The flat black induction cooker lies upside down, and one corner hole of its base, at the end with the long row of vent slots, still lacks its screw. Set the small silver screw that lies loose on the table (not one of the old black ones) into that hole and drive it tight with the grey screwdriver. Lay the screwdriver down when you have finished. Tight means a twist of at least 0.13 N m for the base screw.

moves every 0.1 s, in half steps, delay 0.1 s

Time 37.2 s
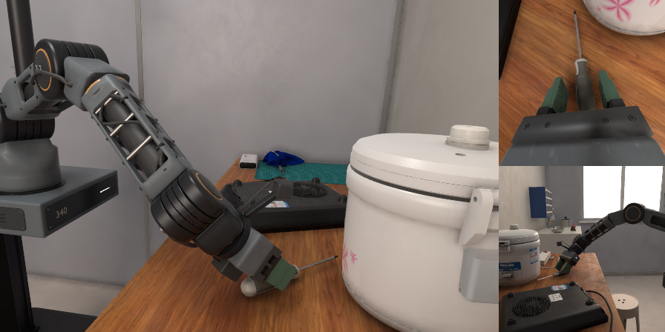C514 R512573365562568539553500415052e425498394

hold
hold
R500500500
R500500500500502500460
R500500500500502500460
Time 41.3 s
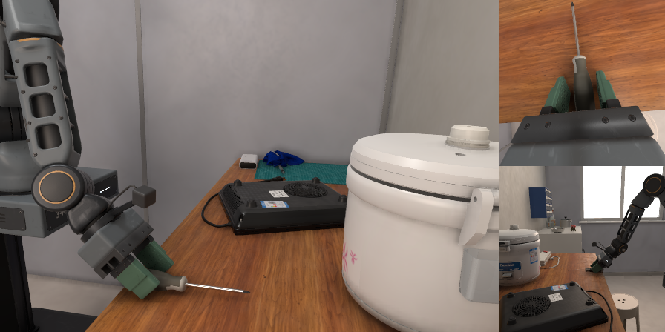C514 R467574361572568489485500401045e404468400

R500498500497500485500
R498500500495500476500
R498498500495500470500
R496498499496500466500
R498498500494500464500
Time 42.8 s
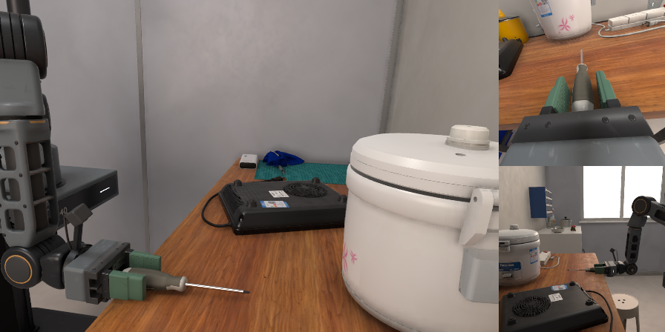C514 R464573361599500484484500401046e407490382

hold
R500502500500500500460
R500502500500500502460
R500502500500500502460
hold
R500502500500500500460
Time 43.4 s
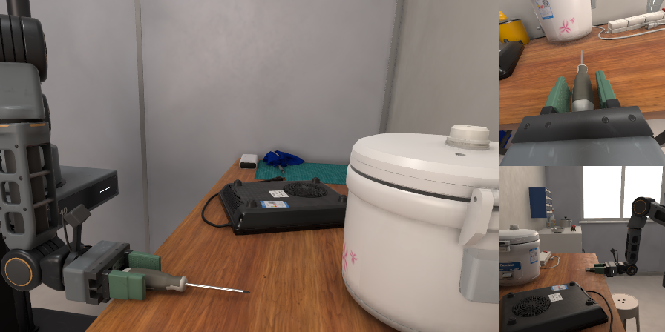C514 R464573361599500484484500401036e407490382

R500502500500500500464
hold
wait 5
R502480500
R502456500500498502500
R502436500490488508500
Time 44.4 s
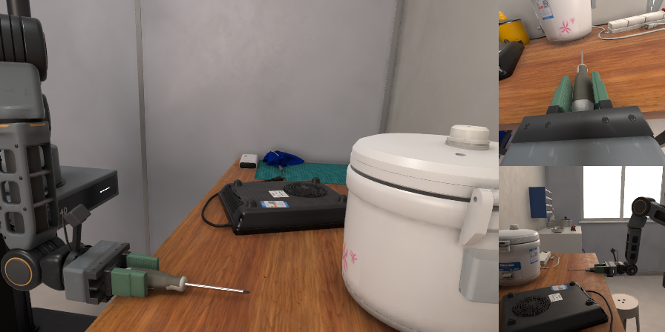C514 R464570361599500484484500401032e406486384

R503434503480478514500
R505434503471468520500
R505436505466462525500
R507438506463458526500
R510438509463458526500
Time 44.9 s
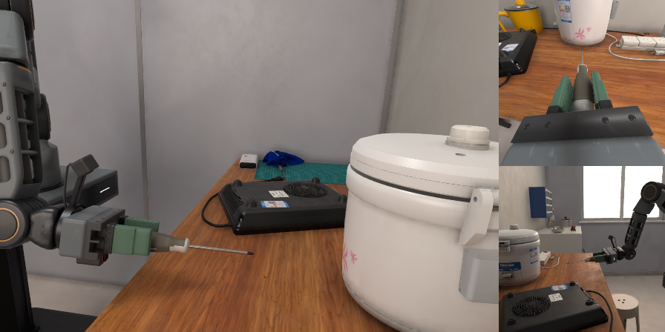C514 R465554362599515507511477403032e397469393

R515440514463458526500
R520442519461458528500
R525444524461458528500
R530446530463458526500
R533450536463458526500
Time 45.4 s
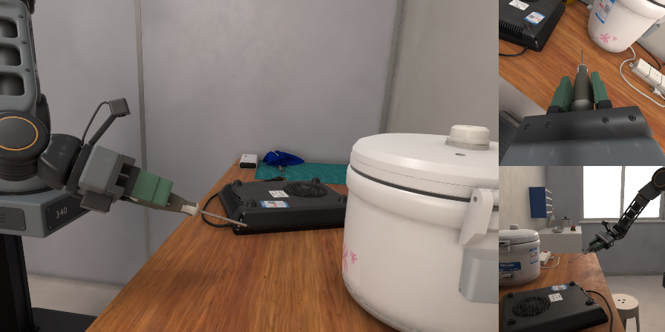C514 R470539367583546532553455428032e394459405

R533454543463458526500
R536458549463458526500
R539464554463456526500
R542470559463456528500
R542476565463458526500
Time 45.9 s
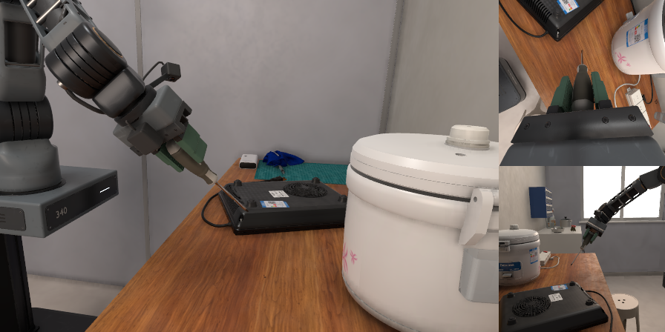C514 R479528379553576538585455472032e398456415

R541482571463458526500
R540488577463458526500
R539496581461458526500
R538502585463458526500
R536506584465460527500
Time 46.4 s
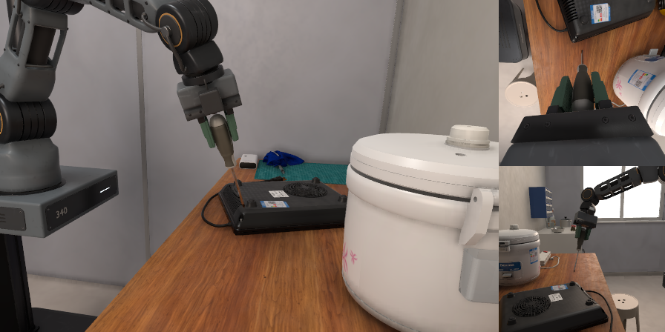C514 R490525398520596521595476519032e407458425

R533508578468464523500
R525506561476472517500
R517502541483482510500
R508502520492490506500
hold
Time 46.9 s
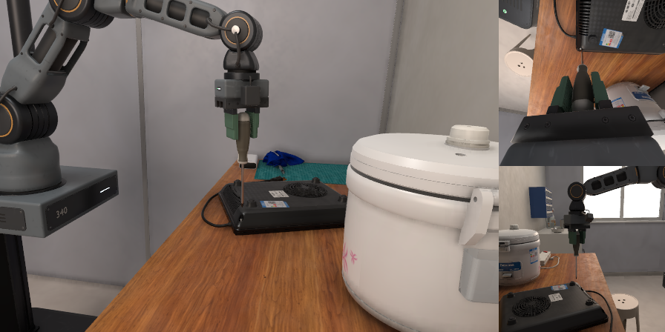C514 R497526414501600501589499546032e415462432

R500500500
hold
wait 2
R500500500498500500500
hold
hold
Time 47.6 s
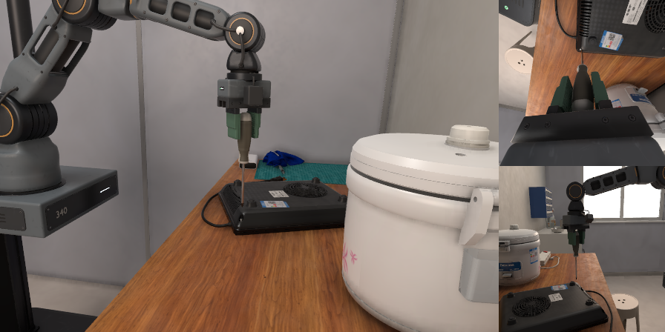C514 R497526414500600500588500547032e415462432

hold
R497500497500454500500
R495500495500408500500
R494502492500386500500
R496502493498386500500
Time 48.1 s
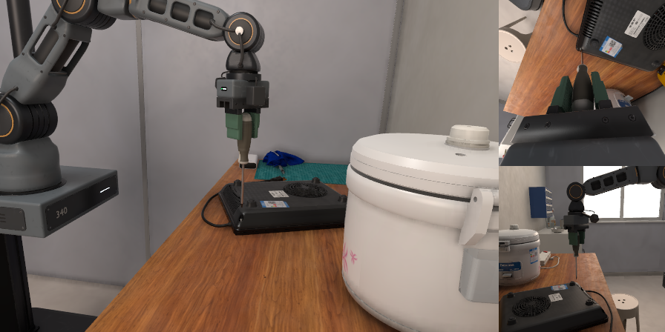C514 R496526414500600500561500579032e415461432

R498502491499388498500
R498502491499386498500
R500502490498384500500
R500502492498386500500
R502502492498386500500
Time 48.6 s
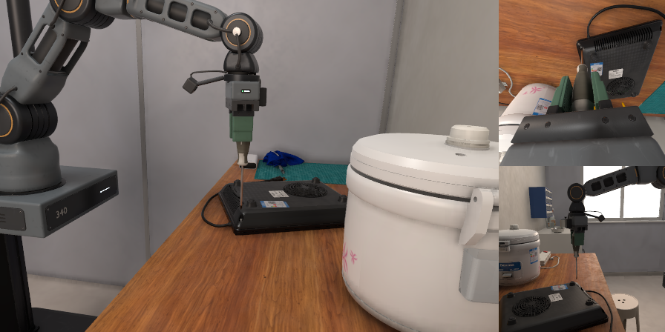C514 R496527412500600500464500593032e415462431

R502502492500384498500
R504502493500384498500
R505502495499386498500
R505500497499386498500
R505502497498386500500
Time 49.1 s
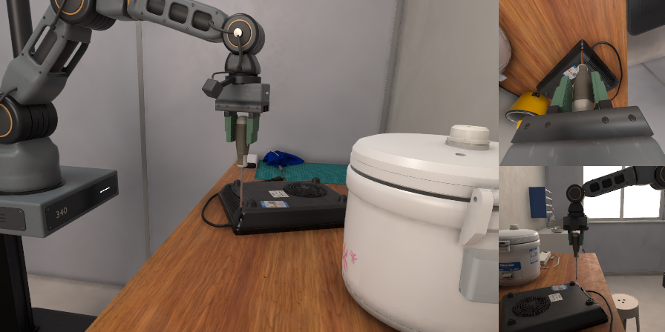C514 R496527410500600500401500516032e416462430

R505502497498384500500
R504502499499384498500
R504502501499384498500
R504502501498392500500
R502500500500430500500
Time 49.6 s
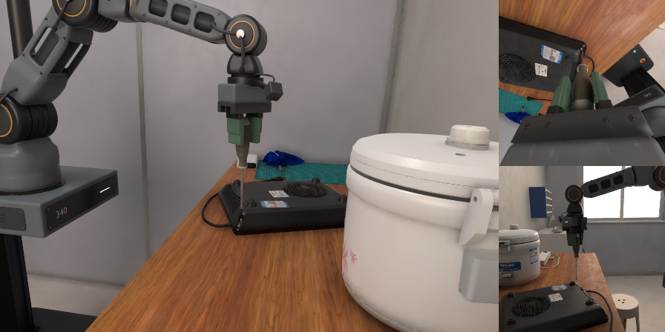C514 R498528409500600500437500423032e417464430

R500500500
hold
R500500500500500500500
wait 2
R500502502
R499506504
